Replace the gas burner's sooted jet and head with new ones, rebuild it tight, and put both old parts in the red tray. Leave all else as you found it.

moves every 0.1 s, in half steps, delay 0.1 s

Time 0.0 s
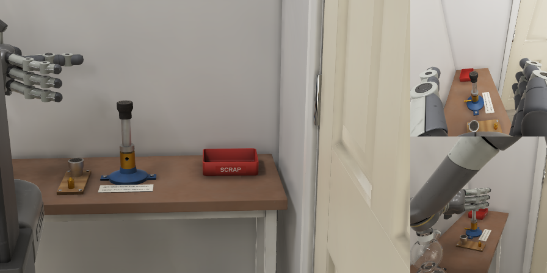C518 R421576617599507492492507401152t500408676i530590678m500590678r470590678e356506549

hold
R500496500
R500484500e500484500
R500468500e500466500
R502454498e500456498
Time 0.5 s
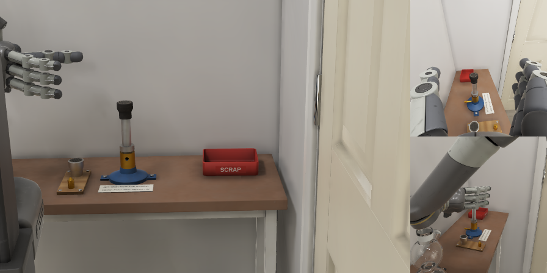C518 R421573617599507492492507401152t500408676i530590678m500590678r470590678e356505548

R502450500e503454496
R500452500e502456498
R500456500e500458498
R500462500e498462500
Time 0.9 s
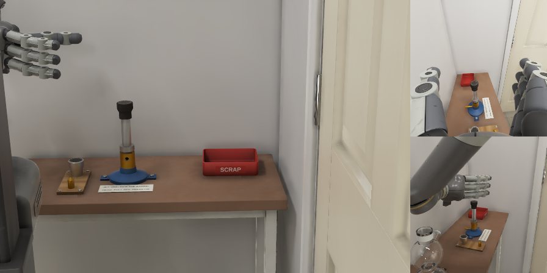C518 R421563617599507492492507401152t500408676i530590678m500590678r470590678e356495548

R500464500e498462502
R500460500e500460502
R500460500e500460502
R500470498e497464505
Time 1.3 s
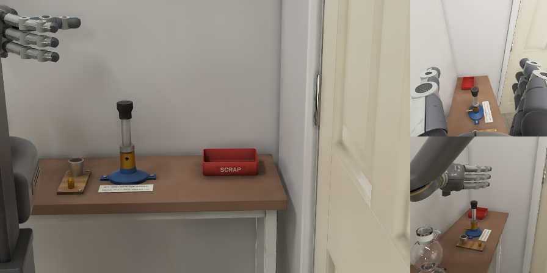C518 R421554617599507492492507401152t500408676i530590678m500590678r470590678e356486548

Re497480505
R500498500
hold
hold
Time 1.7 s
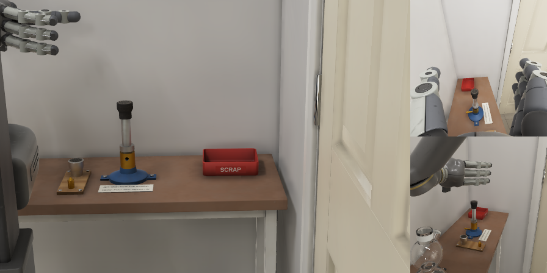C518 R421552617599507492492507401152t500408676i530590678m500590678r470590678e355481549

hold
hold
Ri500504498r500504498
Ri500515493r500515493
Ri500524487r500524487
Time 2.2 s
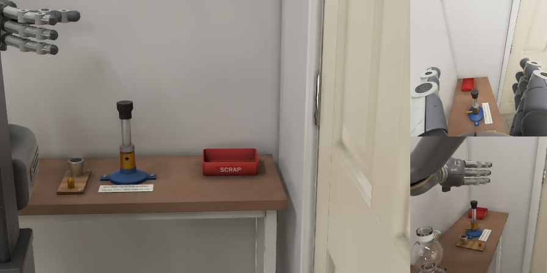C518 R421551617599507492492507401152t500408676i530592677m500590678r470592677e356481549

Ri500528483r500528483
Ri500522484r500522484
hold
hold
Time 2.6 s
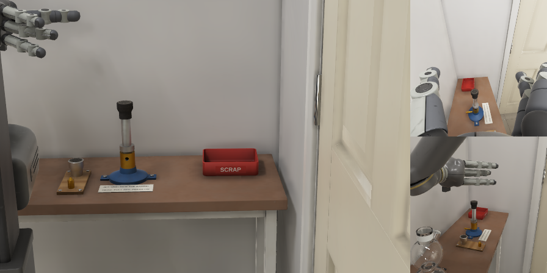C518 R421551617599507492492507401152t500407676i530621660m500590678r470621660e356481549

Ri500505496r500505496
R502500500t500503500i500504497m500498500r500504497
R506502499509498514500t500511500m500489500
R515504499520498533500t500512500m500488500
R521506496526498544500t500511499m500489499
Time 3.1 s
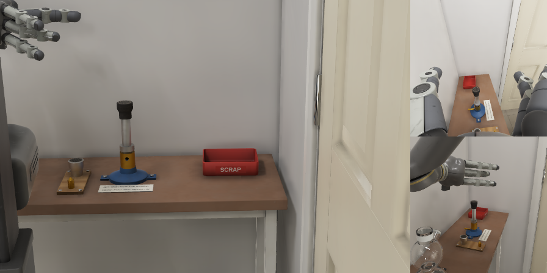C518 R421552617599515493492511401146t500414677i530624658m500583679r470624658e358479547

R525508497529498549500t500509499m500490499
R525512499531500549500t500507500m500489500
R529514498532504552500t500506500m500488500
R533518499532506552500t500506500m500488500
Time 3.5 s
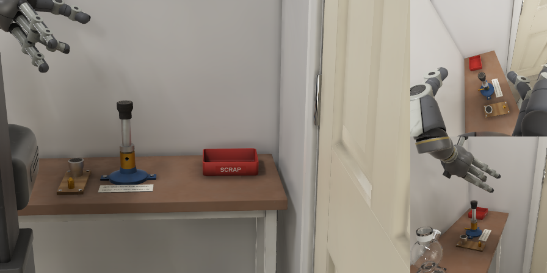C518 R427555617587549501484530406122t500424676i530623658m500570678r470623658e375466537

R533522499534508552500t500507500m500488500
R533524499535514550500t500508500m500488500
R533524501535520550500t500508499m500488500
R532526503533524548500t500509500m500488500
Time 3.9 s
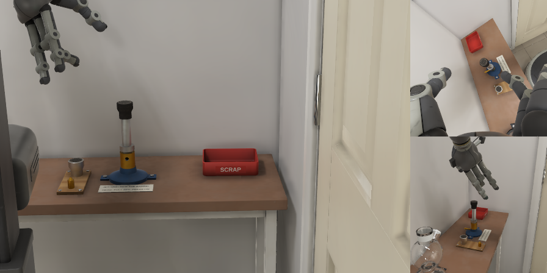C518 R433561617564576511462544419100t500432676i530623658m500555678r470623658e392459525

R533530501532528543500t500509500m500488500
R531530500530532541500t500509500m500488500
R531532500528536541500t500510500m500488500
R528532502527540538500t500510500m500495500
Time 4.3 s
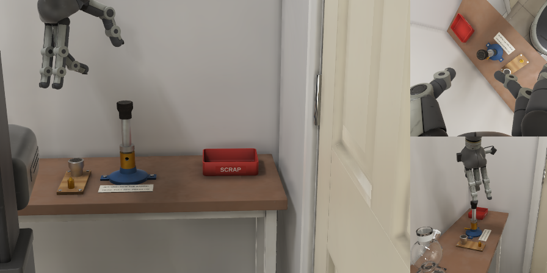C518 R439568617541589520431544443077t500441676i530623658m500541678r470623658e399457519

R528532502523542535500t500510500m500495500
R526532501520544533500t500511500m500497500
R524532503518544530500t500512500
R522530502517544528500t500512500
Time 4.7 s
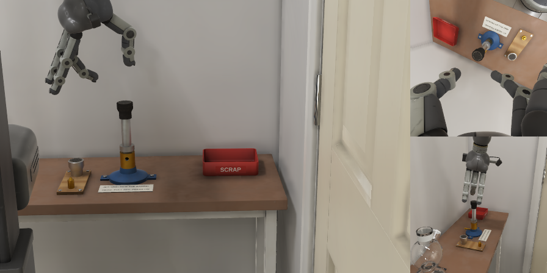C518 R445575618525594525407530478060t500453676i530623658m500535678r470623658e402457520

R520528502513542525500t500505499i500501499m500490498r500501499
R516526501512540523500t500502500i500502498m500499500
R516524503510538518500t500505499i500501499m500494499
R514522503509536516500t500504500i500503497m500504501r500503497
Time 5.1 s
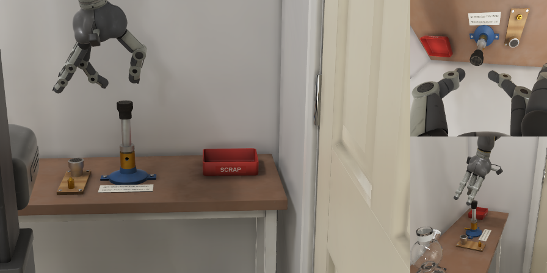C518 R449581619516594529402513512047t500460676i530623659m500530677r470622659e402459526

R512518502507532516500r500503497
R508514502504524511500
R506510501503518507500r500503497
R502506500503512505500
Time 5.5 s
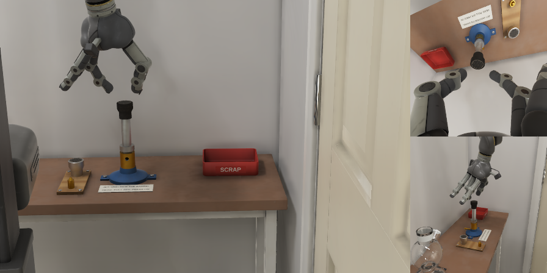C518 R451585619513595530406503534046t500464676i530623659m500533678r470622659e403460530

R502504500501508504500m500501500
hold
hold
hold
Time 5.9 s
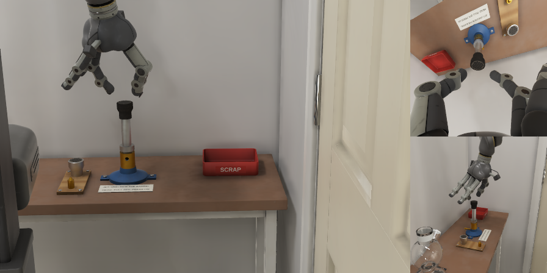C518 R452586619513595530408500539047t500464676i530623659m500534678r470622659e403460531

R502518498
R504538499500502500500
R502540500
R500532500
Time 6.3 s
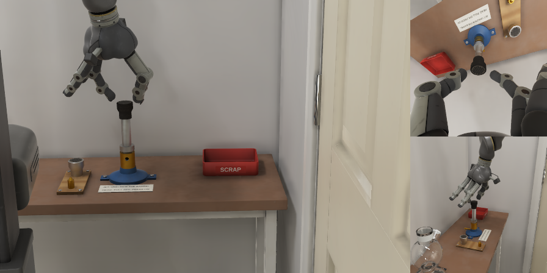C518 R452591619513595529408500540047t500464676i530623659m500534678r470622659e403461534

R500520498
R500512498t500504500i500502498m500496500r500503497
R500504500t500505500m500495500
R500502500m500495500
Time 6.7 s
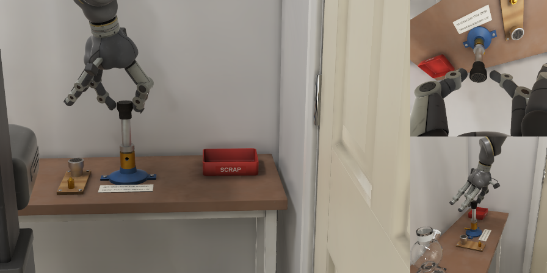C518 R452595619513595529408500540044t500465676i530622659m500532678r470622660e404462538

Rt500505500m500495500r500503497
Rt500505500m500495500
R500500500m500495500
Rt500499500m500495500
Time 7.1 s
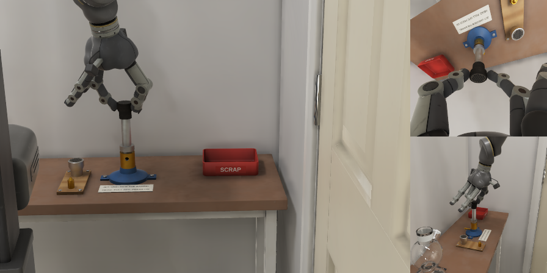C518 R452595619513595530408500540033t500471676i530622660m500527678r470621660e404462538

Rt500507498i500502498m500488496r500503497
R500496500t500520493i500499501m500470487r500499500e492500498
R500490500t500533486i500496504m500455475r500496503e493498496
R500484500t500534484i500493506m500452472r500494505e496494489
R500474500t500535484i500491506m500451472r500495504e497492483
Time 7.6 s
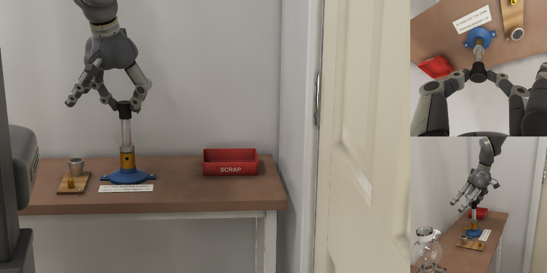C518 R452595619513595529408500540029t500472676i530620662m500524678r470616664e403463538

R500466500t500534484i500492506r500496503e497490477
R500468498i500492505e497492477
R500480498500500500500t500533485i500492505r500497502e497496485
R500486500
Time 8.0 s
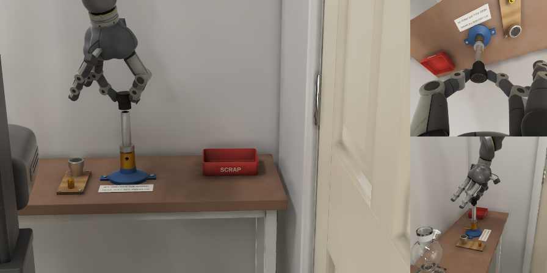C518 R452589619513595530408500540028t500473675i530610669m500524678r470611669e403461534

R498492500i500494503r500498501
Ri500495503
R500500500i500495503r500498501
Ri500495502r500496502
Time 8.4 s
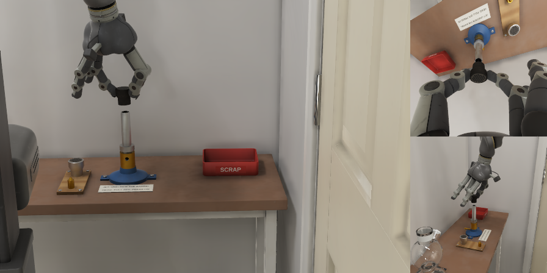C518 R452587619513595530408500540028t500473675i530602673m500524678r470608670e402461533

R504498501t500531486i500497501m500453474r500495503
R519496506t500526490m500460481r500495503
R538494512500498498500t500522492i500497501m500465485r500495502
R557504520498496498500t500520493m500469487r500497501
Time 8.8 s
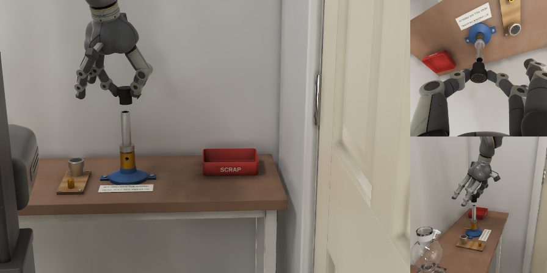C518 R454587620513595530408500540028t500473675i530598675m500524678r470603673e403461533

R570516525498496498500t500518494m500471488r500498501
R580530529500494498500t500517495m500473490r500496502
R588540528501492496500t500516495m500475490
R594548530501492496500t500515495m500476491r500497501
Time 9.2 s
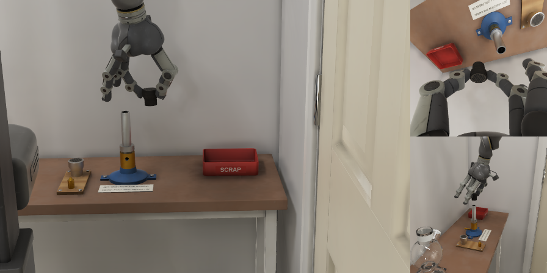C518 R469590625513595529407502537029t500473675i530595676m500525678r470599675e409465544

R594556531501490496500m500477491r500498500
R592560531501488496500t500515495r500498500
R590562529502486498500t500514496m500478492e575556550
R585562526502486500500e577560542
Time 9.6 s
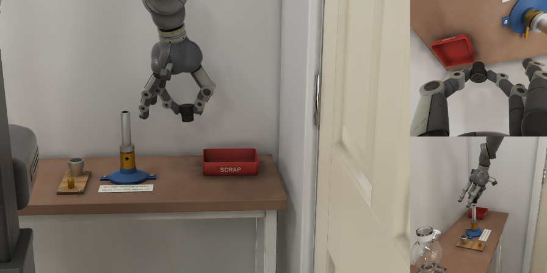C518 R489602631513595530404504529029t500472676i530595676m500525678r470595676e423476558

R577560524502486500500e580560529
R567554520502488502500e583554513
R554544515503490505500m500479492e580546498
R537530510503492505500e561532492
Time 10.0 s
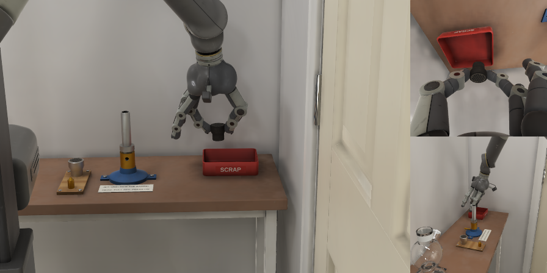C518 R506616636509595531402503519029t500472676i530595676m500525678r470594676e441489565

R521516506e537518491
R507504504502498500500
hold
hold
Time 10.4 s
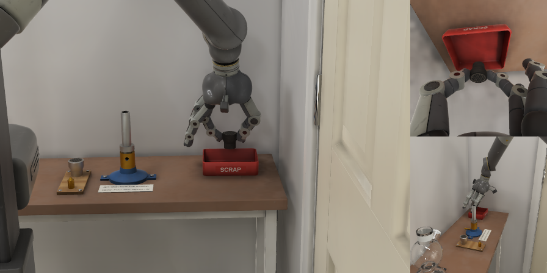C518 R512620638505594532401500516029t500472676i530595676m500525678r470594676e450494563

R498500500
hold
hold
R500512500
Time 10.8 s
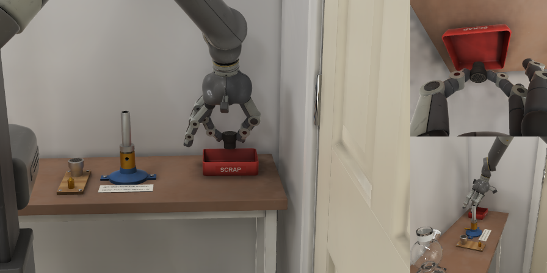C518 R512620638505594533401500516029t500472676i530595676m500525678r470594676e450494563

R500526500e514514503
R500534500e521516498
R500532500e518516500
R500528500e514516503
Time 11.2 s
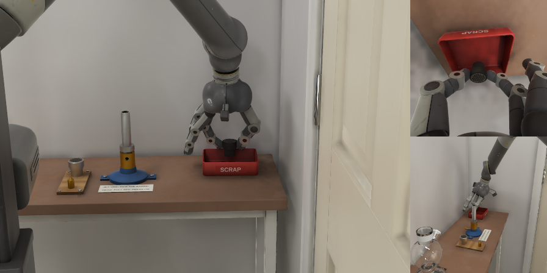C518 R512626638505594533401500515029t500472676i530595676m500525678r470594676e453497563

R500526500t500511497m500484495e509514504
R500520500t500504499m500494498e505510505
R500510500t500499500m500501500e504506503
R498504500t500498500m500502500e502502500
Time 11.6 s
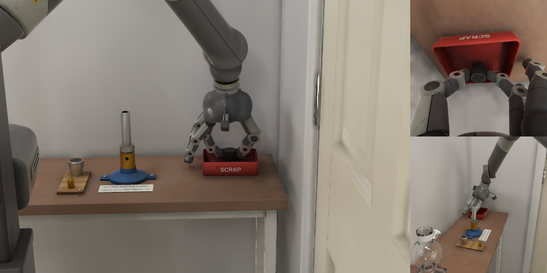C518 R512631638505594533401500516031t500472676i530595676m500526678r470594676e455500564

Rt500497500m500503500e500502500
Rt500496500m500504500
Rt500493500i500514492m500506500r500514493
Rt500496500i500520489r500520489
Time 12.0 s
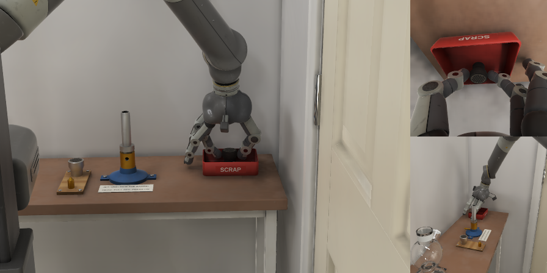C518 R512631638505594533401500516038t500468676i530595676m500529678r470594676e455500564

Ri500520488
R500498500i500517488m500501500r500518488
R500486500i500511491
R500472500i500508493r500509493
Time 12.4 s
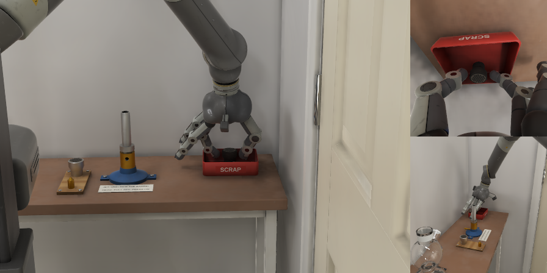C518 R512631638505594533401500516045t500465676i530618662m500533678r470618662e455500564

R500454500i500505496r500504497
R498442498500506502500
R486440481502538509500
R471442461505570517500
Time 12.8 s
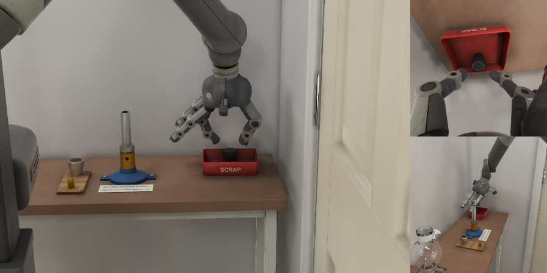C518 R511620637506594533402499521045t500465676i530625657m500533678r470624658e452495562

R457444452506586522500r500501499
R451448451507590524500t500505500m500495500
R444452454507590526500m500494500
R439454457507590526500t500505500
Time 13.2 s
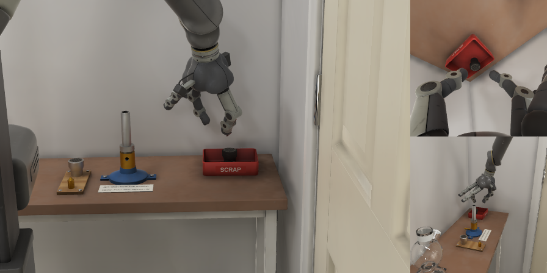C518 R502608627512594533437481575042t500467676i530625657m500531678r470625657e437481557

R438456465507588526500t500502499m500497499e410462490
R438462473507586526500t500503500m500498500e414470491
R441466480507584526500t500505499i500498502m500492498r500498501
R443468480507584526500t500509498i500493506m500485496r500493506
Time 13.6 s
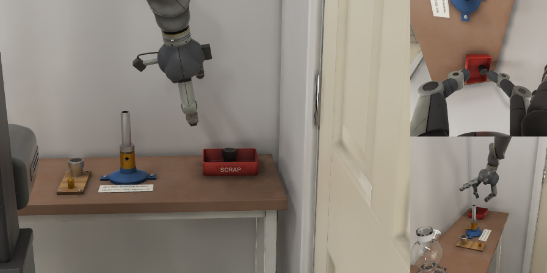C518 R488599620514594531502469595033t500471676i530625657m500527678r470625657e419472554

R444472484507584526500t500501500i500501500m500501500r500501500
R445476489509584526500t500498501i500502498
R449480491509586526500m500508502e434496495
R451482492509588526500
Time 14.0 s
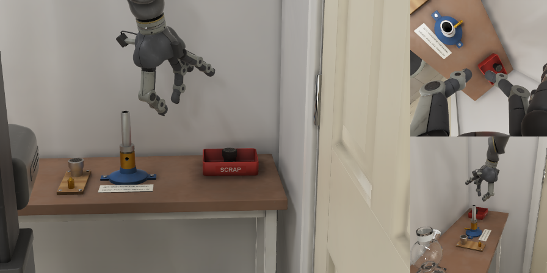C518 R476593616515595528565469570028t500473675i530624658m500524677r470624658e404468550

R454486497507588528500
R458488497507588528500
R461492500505590527500
R463496503505590527500e434532531
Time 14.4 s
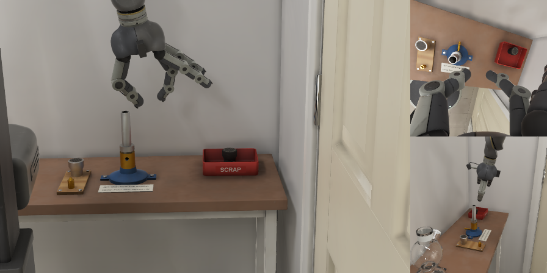C518 R466590615513596525598484510030t500472676i530625657m500525678r470624657e391469551

R466502505503590525500
R472506507501590525500
R474506507499590522500
R478508508498590522500
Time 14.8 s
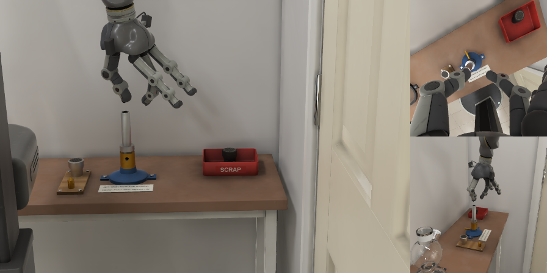C518 R459590616510598519582503443030t500472676i530625657m500525678r470624657e377478558

R480508510494590521500
R483508511492592521500
R485508511490594516500
R488508510489596514500
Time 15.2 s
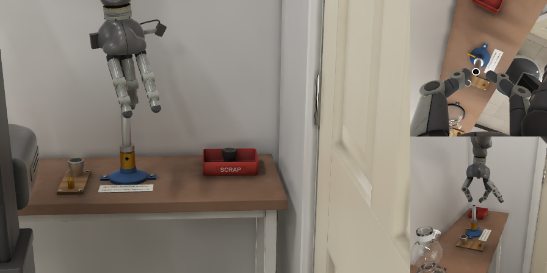C518 R454592618505599509524508403030t500472676i530625657m500525678r470624657e367491569

R492506509489588512500
R499504506490576508500
R502502502495548503500
R500502500498518502500
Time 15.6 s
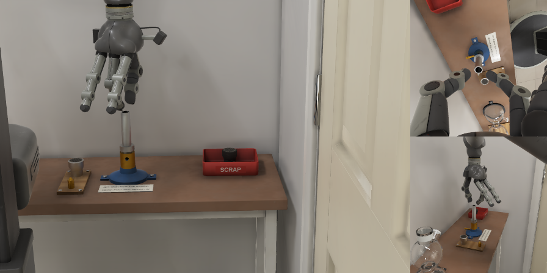C518 R453593620500600500462500407030t500472676i530625657m500525678r470624657e364505578

hold
hold
R500516500500538500500
R500532500500578500500
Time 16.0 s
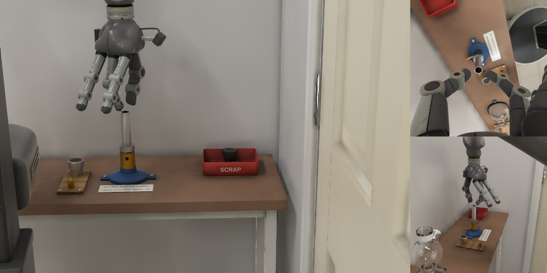C518 R453593620500600500456500410030t500472676i530625657m500525678r470624657e365507579

R500536502500590500500
R500530500500588500500t500505500m500497501
R500520498502576500500m500496501
R500512500502558500500t500505500m500496500
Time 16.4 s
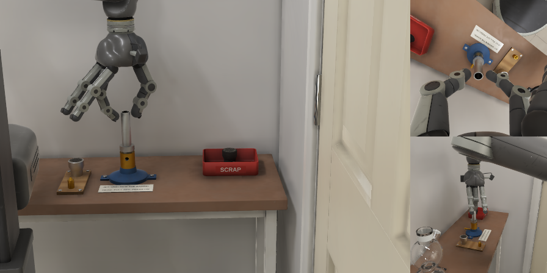C518 R453600620500600500409500458028t500473676i530625657m500525678r470624657e361522585

R500506500500530500500t500505500m500494500
R500502500500508500500t500505500m500494500
R500500500500500500500t500505500
Rt500505498i500499501m500492497
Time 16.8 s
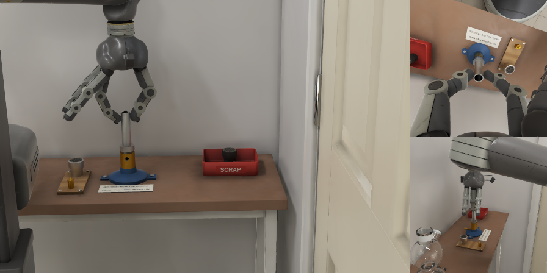C518 R453601620500600500403500477018t500478676i530625657m500519679r470624657e360528587

R500500500500496500500t500517493i500494505m500474488r500494505
R500500500500478500500t500527486i500493506m500459476r500493506e500494498
R500500500500452500500t500530484i500492506m500455472r500493506
R500498500500420500500t500531484i500492506m500455472r500492506
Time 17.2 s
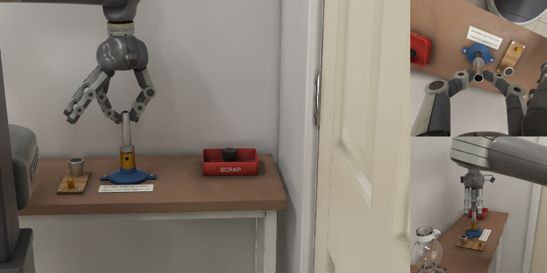C518 R453602620500600500406500465014t500480675i530620661m500517678r470619661e360528586

R500498500500396500500i500492506m500455473r500492506
R500498498500386500500i500492505r500492506
R500498498500382500500t500530485i500492505r500492505
R500498498500382498500i500492505r500492505
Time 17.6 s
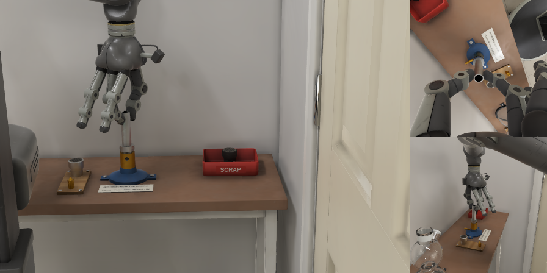C518 R453602620499600500459500409014t500481675i530610668m500517678r470611668e364514583

R500498498500384498500i500492505r500492505
R502498498500384500500i500492505r500492505
R502498498500384500500i500491504e542438474
R502498498502386500500
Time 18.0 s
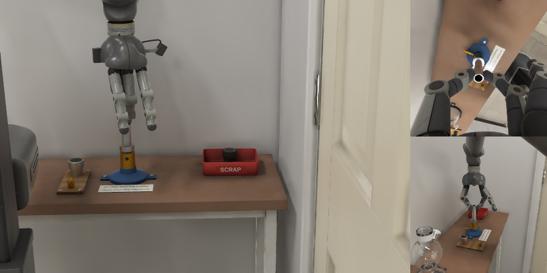C518 R453602620500600500546500411014t500481675i530601674m500517678r470601674e371498577

R502498500500386500500
R502498500500384500500
R502498500500384500500e549456471
R502498500500384500500
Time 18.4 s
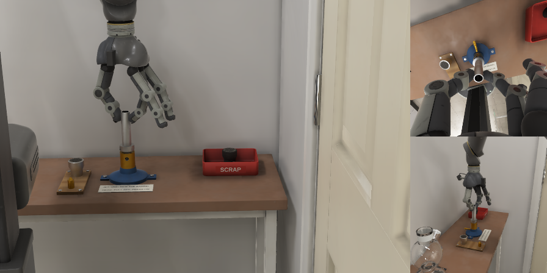C518 R453602620500600500598500480014t500481675i530595676m500517678r470599675e381486570

R502498500500384500500
R502498500500384502500
R502498500500384502500e545476479
R502498500500384502500
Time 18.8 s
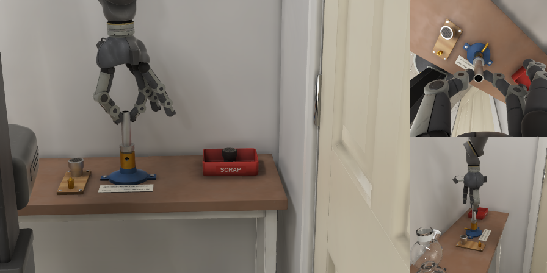C518 R453602620500600500577500564014t500481675i530595676m500517678r470599675e392478564

R502498502500386500500
R502498502500386500500
R502498502500384500500
R502498502500386502500
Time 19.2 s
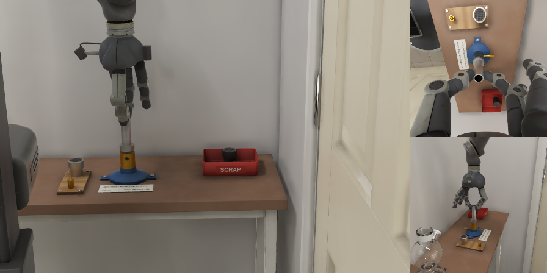C518 R453601620501600500499500600014t500480675i530595675m500517678r470599675e401474559

R500498500500388502500e529492486
R500498500500390500500
R500498502500390500500
R500498500498390500500
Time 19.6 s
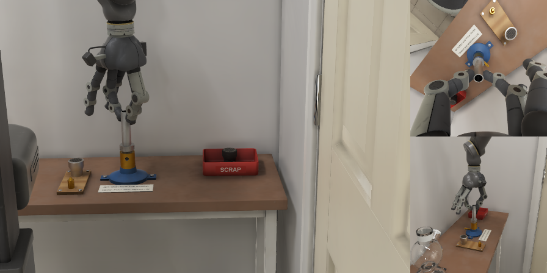C518 R453601620500600500423500564014t500481675i530595675m500517678r470599675e409471555

R500498500498390500500
R500498500500392500500
R500498500500394500500
R500498500500408500500t500516493m500475489
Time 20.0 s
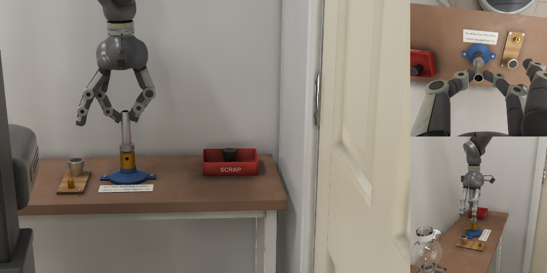C518 R453601620500600500401500485014t500481675i530595675m500517678r470599675e416470552

R500498500500430500500t500499500m500499500
R500498500500456500500t500498500m500501500
R500498500500482500500t500497500m500502500
Rt500497500m500503500
